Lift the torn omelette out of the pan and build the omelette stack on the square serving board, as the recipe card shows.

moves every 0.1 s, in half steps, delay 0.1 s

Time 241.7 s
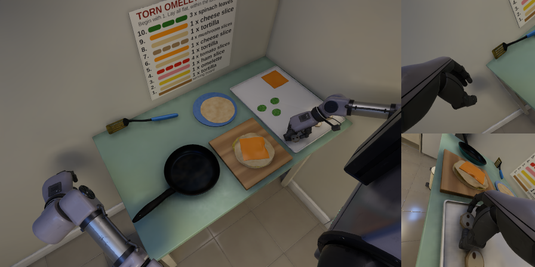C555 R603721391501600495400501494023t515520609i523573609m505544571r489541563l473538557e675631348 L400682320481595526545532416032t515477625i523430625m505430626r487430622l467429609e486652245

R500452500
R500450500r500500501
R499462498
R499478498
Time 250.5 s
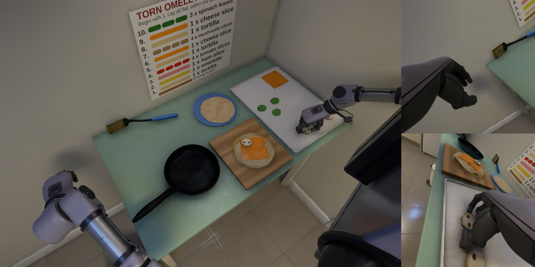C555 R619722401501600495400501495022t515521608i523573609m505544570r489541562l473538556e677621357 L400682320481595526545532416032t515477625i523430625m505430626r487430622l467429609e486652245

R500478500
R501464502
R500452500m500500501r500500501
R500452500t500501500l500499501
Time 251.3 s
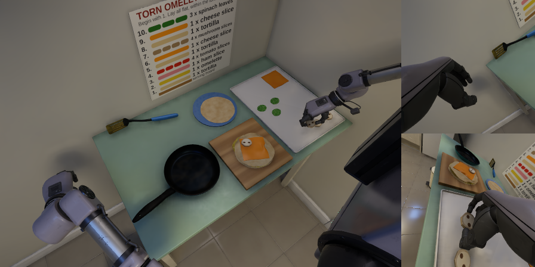C555 R618709401501600495400501495022t515521609i523573609m505544571r489540563l473538558e676596373 L400682320481595526545532416032t515477625i523430625m505430626r487430622l467429609e486652245

Rm500500501
R496500500
R479496492
R458492479
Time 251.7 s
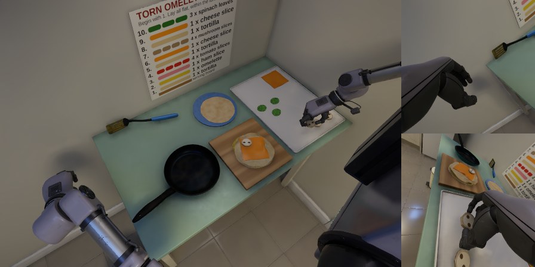C555 R618709401501600495400501495022t515521609i523573609m505544572r489540563l473538558e677597372 L400682320481595526545532416032t515477625i523430625m505430626r487430622l467429609e486652245

R433488465
R415484458503498501500
R408484457
R408488459
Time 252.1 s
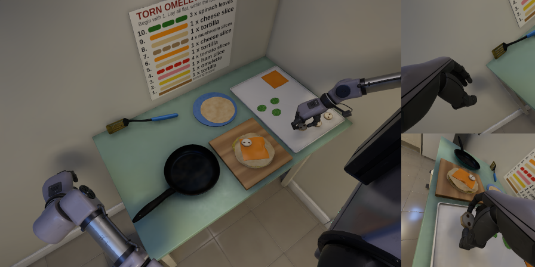C555 R605706394501600495400501494022t515521609i523573609m505544572r489540563l473538558e679605366 L400682320481595526545532416032t515477625i523430625m505430626r487430622l467429609e486652245

R407496459503502501500r500500501
R406500457505502502500
R407502455
R407502455
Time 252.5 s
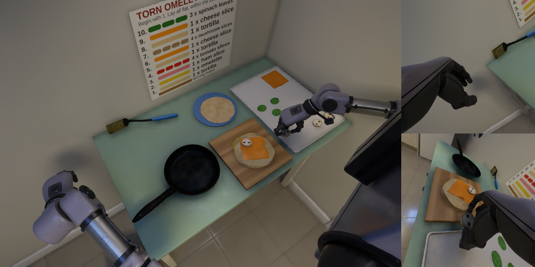C555 R585705386500600497400500494022t515521609i523573609m505544572r489540564l473538558e673635345 L400682320481595526545532416032t515477625i523430625m505430626r487430622l467429609e486652245

R405502456502500499500
R408502457
R407500455503498501500
R408504457
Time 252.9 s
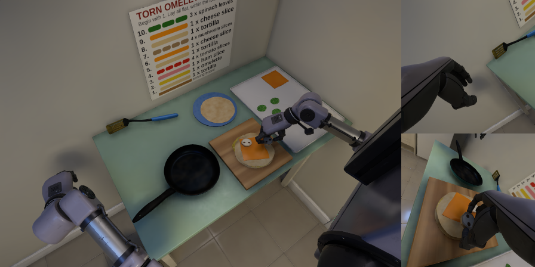C555 R566705376500600498400500495022t515521609i523573609m505544572r489540564l473538558e647659324 L400682320481595526545532416032t515477625i523430625m505430626r487430622l467429609e486652245

R426516464502500499500
R450528475
R477532488
R492528497
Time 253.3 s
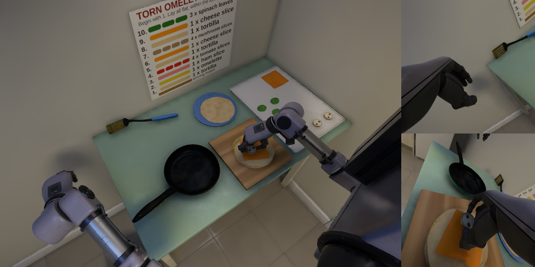C555 R550709369500600499400500494022t515521609i523573609m505544572r489540564l473538558e622665310 L399682320481595526545532416032t515477625i523430625m505430626r487430622l467429609e486652245

R498518501
hold
hold
R502500499
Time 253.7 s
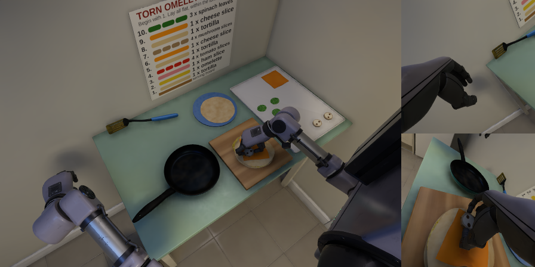C555 R549713369500600500400500494022t515521609i523573609m505544572r489540564l473538558e620666309 L400682320481595526545532416032t515477625i523430625m505430626r487430622l467429609e486652245

hold
Rt500499500i500501500l500500501
Rt500496501i500504501m500500501r500500501
Rt500494501i500505501m500500502r500500502l500500502
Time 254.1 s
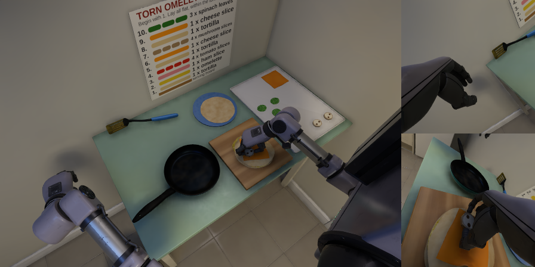C555 R549713369500600500400500494023t515520609i523573610m505544572r489540564l473537558e620666309 L400682320481595526545532416032t515477625i523430625m505430626r487430622l467429609e486652245

Rl500500501
hold
hold
hold
R503474503500502500500t501500499
